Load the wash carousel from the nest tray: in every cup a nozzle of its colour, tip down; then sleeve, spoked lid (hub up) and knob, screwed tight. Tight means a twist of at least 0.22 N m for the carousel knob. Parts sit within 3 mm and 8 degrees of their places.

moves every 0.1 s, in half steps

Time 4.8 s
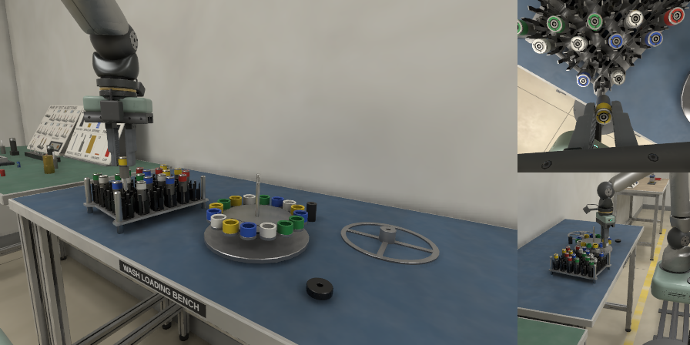C511 R433524385500600500599500510018e434434300

R566430500
R589460500
R601486499500500500500
R606498501
R608500500
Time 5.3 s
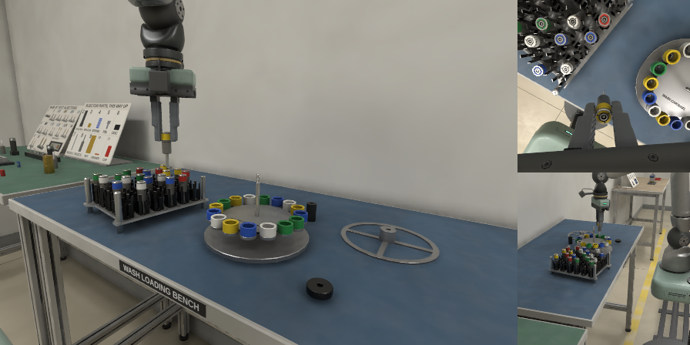C511 R457513385499600500599501510018e437434299

R608500500
R607500498
R606500499
R606502499
R606500501
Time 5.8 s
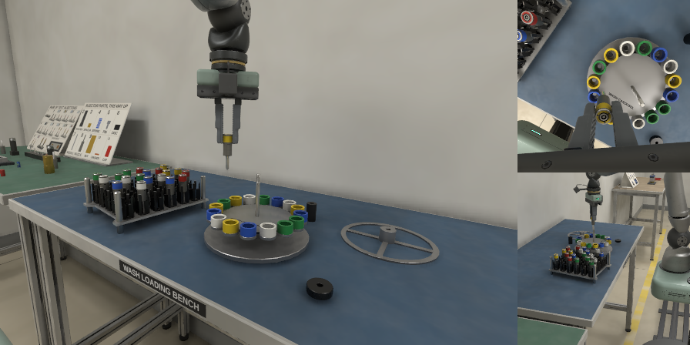C511 R487514384500600500599500510018e443436308

R608500500e525516548
R607504498
R601514499
R588542498
R567566501
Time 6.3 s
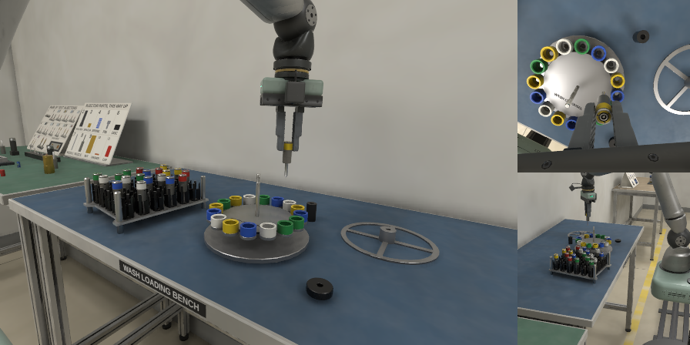C511 R516518384499600500599501510018e453442322

R536564501
R513550498
R500528500
hold
hold
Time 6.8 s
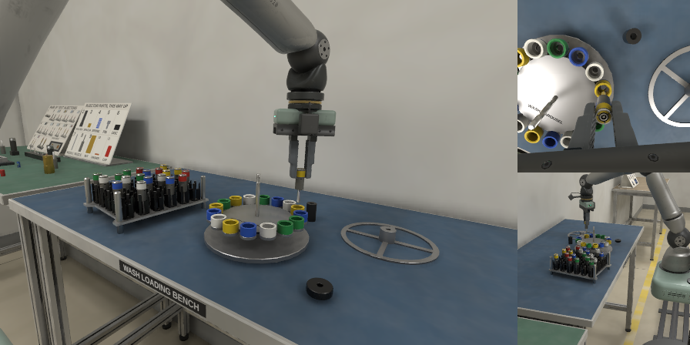C511 R521529384500600500599500510018e456444326

hold
R499516498
R499534498
R500544500
R500544500
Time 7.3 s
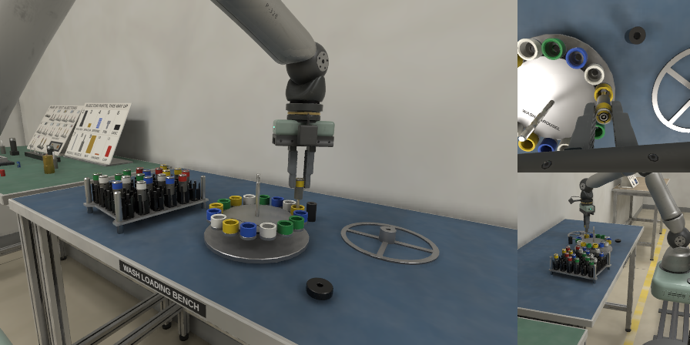C511 R520536384500600500599500510018e457445328

R500536500
R500526500
R500516500
R500510500500500500510
R500504500500500500509
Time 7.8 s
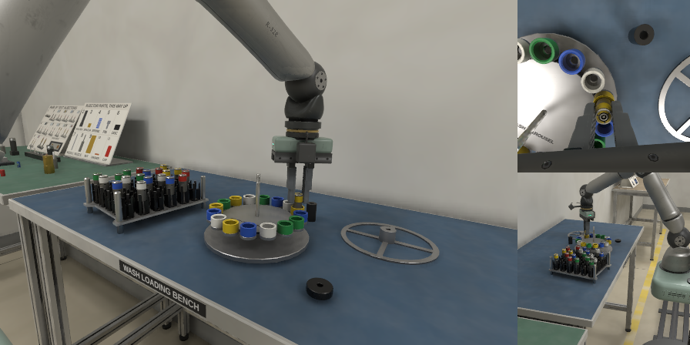C511 R520543384500600500599500510028e458447330

hold
hold
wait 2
R500474500
R497446499
R487424500
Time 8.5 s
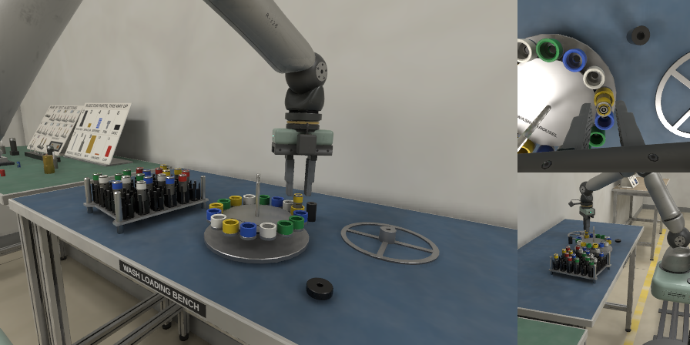C511 R520539384500600500599500510027e457445328

R470418501500500500500
R440436504
R414464505
R400486508
R397496507
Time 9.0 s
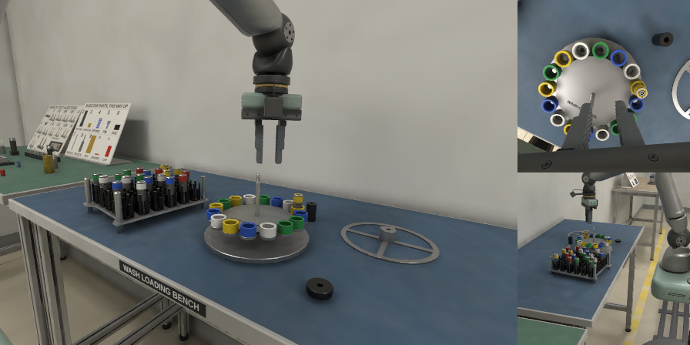C511 R502523385500600500599500510027e447439317

R397500507
R398500508
R398500508
R397500507
R397500507
